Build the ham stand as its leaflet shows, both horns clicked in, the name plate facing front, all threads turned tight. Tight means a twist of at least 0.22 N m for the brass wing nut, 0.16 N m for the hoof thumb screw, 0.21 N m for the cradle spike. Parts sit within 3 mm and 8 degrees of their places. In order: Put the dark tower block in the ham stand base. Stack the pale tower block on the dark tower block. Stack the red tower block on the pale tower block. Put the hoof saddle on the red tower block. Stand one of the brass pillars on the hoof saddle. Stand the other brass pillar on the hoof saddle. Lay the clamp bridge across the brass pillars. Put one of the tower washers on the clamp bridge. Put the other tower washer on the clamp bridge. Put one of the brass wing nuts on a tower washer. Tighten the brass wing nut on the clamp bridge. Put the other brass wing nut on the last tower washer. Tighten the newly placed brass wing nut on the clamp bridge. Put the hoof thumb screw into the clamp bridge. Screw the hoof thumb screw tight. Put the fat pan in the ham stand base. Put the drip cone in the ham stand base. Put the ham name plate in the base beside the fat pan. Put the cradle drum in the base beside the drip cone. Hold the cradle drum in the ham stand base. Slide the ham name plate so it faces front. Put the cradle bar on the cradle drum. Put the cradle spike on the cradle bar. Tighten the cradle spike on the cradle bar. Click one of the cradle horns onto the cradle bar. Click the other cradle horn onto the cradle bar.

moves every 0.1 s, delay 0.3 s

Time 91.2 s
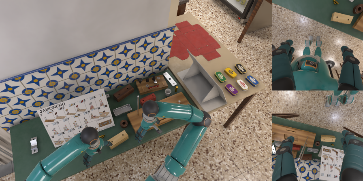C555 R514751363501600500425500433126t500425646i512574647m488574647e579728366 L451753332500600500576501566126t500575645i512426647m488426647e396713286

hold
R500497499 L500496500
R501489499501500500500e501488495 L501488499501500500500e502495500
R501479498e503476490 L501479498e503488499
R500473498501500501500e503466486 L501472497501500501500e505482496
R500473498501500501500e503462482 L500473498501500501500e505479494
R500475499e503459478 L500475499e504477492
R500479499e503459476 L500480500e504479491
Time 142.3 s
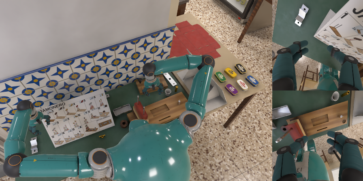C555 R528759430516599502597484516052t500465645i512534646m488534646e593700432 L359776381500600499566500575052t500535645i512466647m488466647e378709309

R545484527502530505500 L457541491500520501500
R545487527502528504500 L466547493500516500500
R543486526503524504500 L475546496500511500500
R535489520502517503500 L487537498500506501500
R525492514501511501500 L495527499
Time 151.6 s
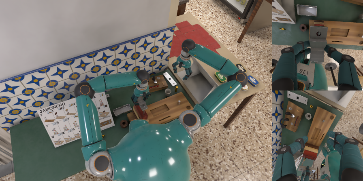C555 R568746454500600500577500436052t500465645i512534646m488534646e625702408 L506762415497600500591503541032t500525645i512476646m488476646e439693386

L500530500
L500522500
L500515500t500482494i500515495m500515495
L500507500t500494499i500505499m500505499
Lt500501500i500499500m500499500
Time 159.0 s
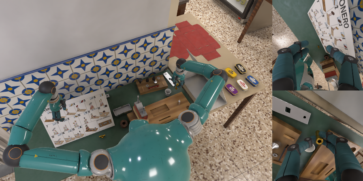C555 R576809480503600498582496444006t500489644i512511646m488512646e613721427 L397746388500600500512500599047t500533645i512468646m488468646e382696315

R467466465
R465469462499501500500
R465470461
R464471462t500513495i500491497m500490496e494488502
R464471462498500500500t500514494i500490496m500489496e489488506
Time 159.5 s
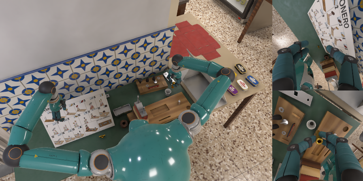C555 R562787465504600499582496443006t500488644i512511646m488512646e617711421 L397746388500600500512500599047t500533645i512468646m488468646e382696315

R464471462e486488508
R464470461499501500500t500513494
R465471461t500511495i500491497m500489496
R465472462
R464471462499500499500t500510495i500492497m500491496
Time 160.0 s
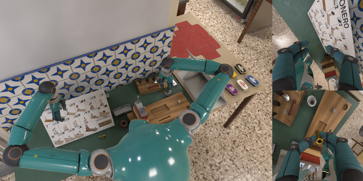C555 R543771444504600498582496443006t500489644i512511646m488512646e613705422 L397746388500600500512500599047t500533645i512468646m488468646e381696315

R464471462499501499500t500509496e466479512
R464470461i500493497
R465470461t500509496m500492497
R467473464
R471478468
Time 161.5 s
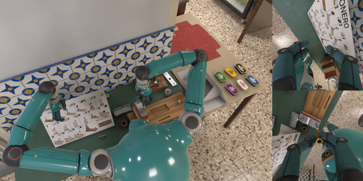C555 R509744405505600497581494441006t500488645i512511646m488512646e577686431 L397746388500600500512500599047t500533645i512468646m488468646e381696315

R500508501
R500508500 L500500500
R500509500e500500500
R500509500
R500508500
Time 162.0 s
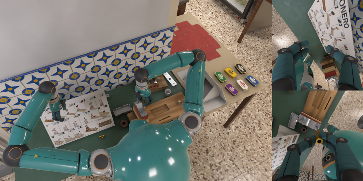C555 R509749406507600498582493443006t500488645i512511646m488512646e576688432 L397746388500600500512500599047t500533645i512468646m488468646e381696315

R500506500
hold
hold
R500511500
R500523500
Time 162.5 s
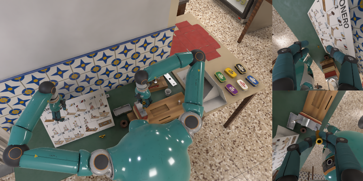C555 R509753406507600498582493443006t500488645i512511646m488512646e575689433 L397746388500600500512500599047t500533645i512468646m488468646e381696315

R500533501
R500537501
R499531500
R499521500t500507497i500494497m500493497
Rt500502499i500498499m500498499
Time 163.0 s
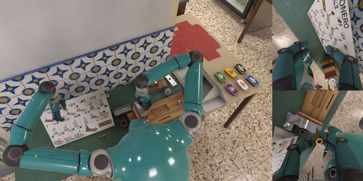C555 R509764406507600498582493443006t500489644i512511646m488512646e574693435 L397746388500600500512500599047t500533645i512468646m488468646e381696315

R499503501t500499500i500501500m500501500
Rt500498500i500502500m500502500
Rt500496500i500503500m500503500
R500500500t500495500i500504500m500504500
Rt500492501i500509500m500508500
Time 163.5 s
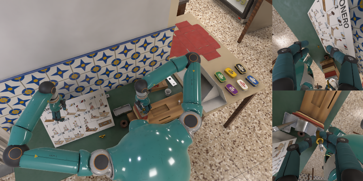C555 R509772406507600498582493443009t500488644i512513646m488514646e572698437 L397746388500600500512500599047t500533645i512468646m488468646e381696315

Rt500493501i500509500
Ri500505500m500504500
Rt500497500
Rt500498500
R500499500
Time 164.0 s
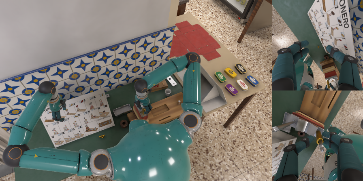C555 R509772406507600498582493443025t500480645i512522646m488522646e572698437 L397746388500600500512500599047t500533645i512468646m488468646e381696315

R500498500
R500498500
hold
hold
R500489500
R503478503500501500500
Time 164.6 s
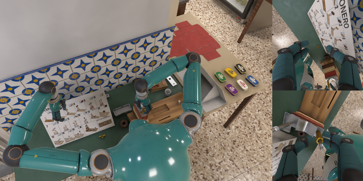C555 R509771406507600498582493443028t500477645i512522646m488522646e572698437 L397746388500600500512500599047t500533645i512468646m488468646e381696315

R513474515500506500500
R524476528500512501500e541492487
R533479539500518501500e551496483
R537483543501523502500
R538485545501527502500
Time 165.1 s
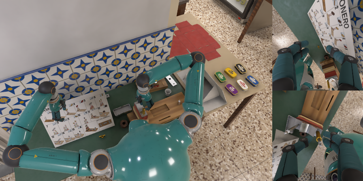C555 R514761412506600497576494436028t500477645i512522646m488522646e583694434 L397746388500600500512500599047t500533645i512468646m488468646e381696315

R537486544501529501500
R536485544502529501500
R537485545502528501500
R535486541502524500500
R532487537502521500500
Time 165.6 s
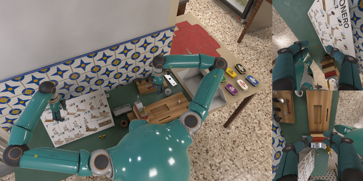C555 R531753434502600497542497409028t500477645i512522646m488522646e603696426 L397746388500600500512500599047t500533645i512468646m488468646e381696315

R524490529502514500500
R516494520501509500500
R508497510
hold
hold
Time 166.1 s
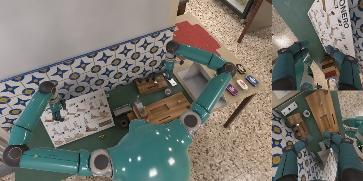C555 R547747453500600499506500400028t500477645i512522646m488522646e613698419 L397746388500600500512500599047t500533645i512468646m488468646e381696315

hold
hold
hold
B503495500
B509487500
B514479500
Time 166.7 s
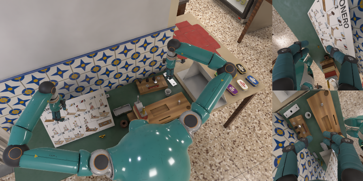C555 R548746455500600500503500400028t500477645i512522646m488522646e613698419 L397746388500600500512500599047t500533645i512468646m488468646e381696315

B517474499
B517475499
B513480500
B507489500
hold
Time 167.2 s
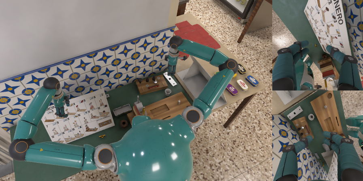C555 R553747463500600500503500400028t500477645i512522646m488522646e618698427 L402746396500600500512500599047t500533645i512468646m488468646e386696323

hold
hold
hold
hold
hold
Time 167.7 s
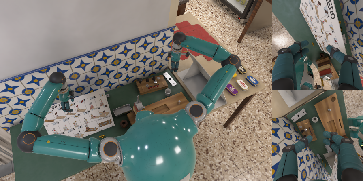C555 R557746468500600500503500400028t500477645i512522646m488522646e622698432 L406746402500600500513500599047t500533645i512468646m488468646e390696329

hold
L499500501i500501500m500501500
L497502510t500496500i500505500m500505500
L494504521
L490506534499499500500i500505500m500505500
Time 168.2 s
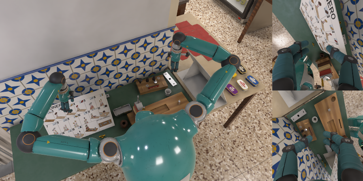C555 R557746468500600500503500400028t500477645i512522646m488522646e622698432 L406746402500600500512500599047t500533645i512468646m488468646e390696329

L487507545t500496500i500504500m500504500
L485508551499499500500t500495499i500504499m500504499
L484509553499498501500t500498500i500501500m500501500
L484515553499498501500t500494499i500505499m500505499e517507552
L485522550t500487497i500510498m500510498
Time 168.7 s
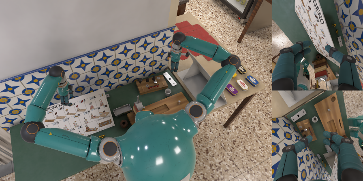C555 R557746468500600500503500400028t500477645i512522646m488522646e622698432 L402748415500600499512501599038t500529645i512474646m488474646e391696342

L487534540500499501500t500498500i500502500m500502500
L491546529500498501500t500505502i500496501m500496501
L494554515
L497557506500500501500
L499558501500500500500
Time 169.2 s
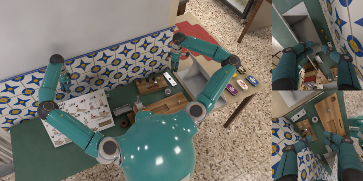C555 R557746468500600500503500400028t500477645i512522646m488522646e622698432 L394759442500600497509503600019t500518643i512481645m488481645e399703369

L500557500
L501554500
L500548499
L500537499
L500525500
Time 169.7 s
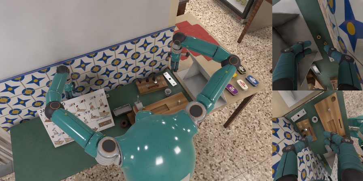C555 R557746468500600500503500400028t500477645i512522646m488522646e622698432 L392789446500600496508504600034t500526646i512475646m488475646e399717375

L500512500
hold
hold
hold
hold
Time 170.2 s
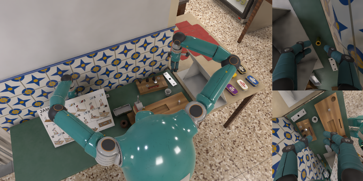C555 R557746468500600500503500400028t500477645i512522646m488522646e622698432 L393806446500600496508504600034t500526646i512475646m488475646e399726376

L501508501
L502517502
L502524502e505510507
L501525501500500501500
L501522501
L500517500
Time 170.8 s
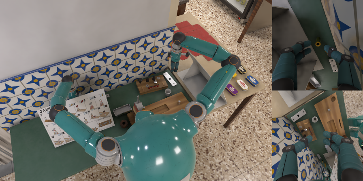C555 R557746468500600500503500400028t500477645i512522646m488522646e622698432 L393810446500600496508504600034t500526646i512475646m488475646e400728377

L500509500
hold
hold
Lt500495500i500504500m500504500
Lt500487500i500511500m500511500
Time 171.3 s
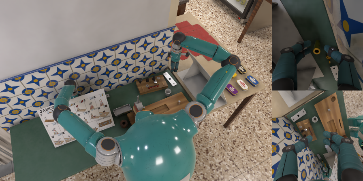C555 R557746468500600500503500400028t500477645i512522646m488522646e622698432 L393820446499600496507504600034t500526646i512475646m488475646e402733380

Li500511500m500512500
Lt500497499i500505500m500505500
Lt500492497i500506498m500506498
Lt500497500i500503500m500503500
Lt500493498i500504499m500504499
Lt500488495i500509497m500510497
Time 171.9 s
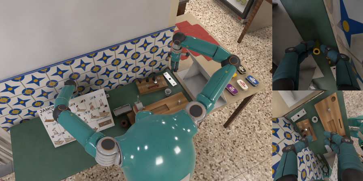C555 R557746468500600500503500400028t500477645i512522646m488522646e622698432 L393820446499600496507504600014t500515646i512484646m488485647e402733380

L500501500t500481490i500514494m500515493
Lt500484492i500512495m500514494
Lt500487494i500511496m500513495
Lt500489495i500509497m500511496
hold
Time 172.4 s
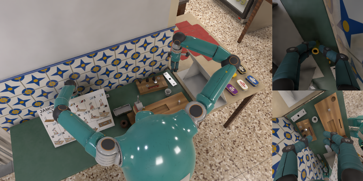C555 R557746468500600500503500400028t500477645i512522646m488522646e622698432 L393820446499600496507504600006t500511644i512488645m488487646e402733380

L500498500m500510496
L500488500t500489495
L500474500i500508497
L500458501t500490496
L500447501t500489495i500509496
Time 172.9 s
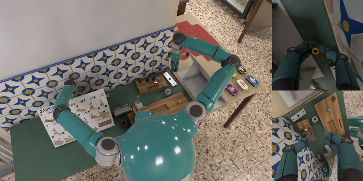C555 R557746468500600500503500400028t500477645i512522646m488522646e622698432 L393820446499600496507504600006t500511644i512488646m488488646e402733380

L500440501t500487494i500510496m500512495
L501439500t500485493i500511496m500513495
L501436500
L502437500
L509439500t500486493
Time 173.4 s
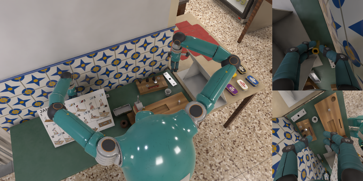C555 R557746468500600500503500400028t500477645i512522646m488522646e622698432 L393797447499600496508504600006t500511644i512489645m488488646e399721376

L520443501t500487494m500512495
L536455502i500510496e511474502
L550468503t500488494i500509496e513478505
L558480503m500511495e513484507
L561487502e514487510
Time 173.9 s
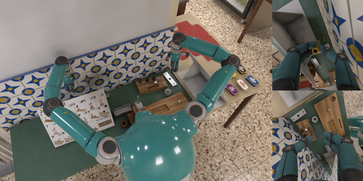C555 R557746468500600500503500400028t500477645i512522646m488522646e622698432 L399761447499600496507504600005t500511644i512489646m488488646e402703374

L562490502e516489513
L563489501499501499500e519489514
L563490498
L562490493
L560490487500500500500
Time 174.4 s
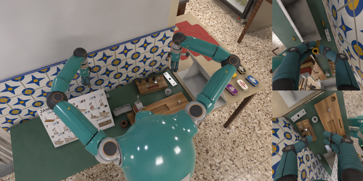C555 R557747468500600500503500400028t500477645i512522646m488522646e622698432 L427753448498600496508504600005t500511644i512489646m488488646e408697378

L559489481
L558489476
L556489473e519483503
L554490471e521482503
L554490470499501499500
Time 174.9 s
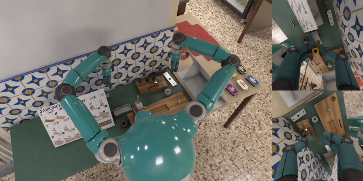C555 R557746468500600500503500400028t500477645i512522646m488522646e622698432 L464747441498600495508505600005t500511644i512489646m488488646e420688384

L552492472
L547494475
L536500481
L523504487
L511503494
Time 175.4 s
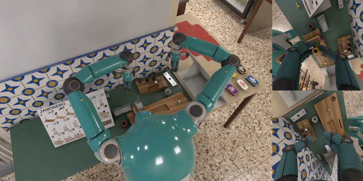C555 R557746468500600500503500400028t500477645i512522646m488522646e622698432 L490743427498600494509506599005t500511644i512489646m488488646e430682386

L503501498500500500500
hold
hold
hold
L501503505499501501500
